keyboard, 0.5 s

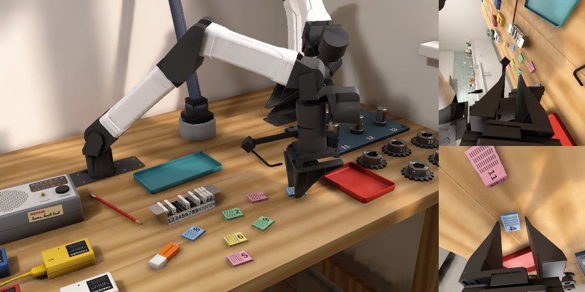R 146 535 892, 10 99 2, -16 -1 99, 44. L 103 395 997, -60 42 -68, 29 91 31, 24. Camera 1347, -1 44 90, 100 3 0

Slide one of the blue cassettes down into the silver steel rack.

R> s2 x20
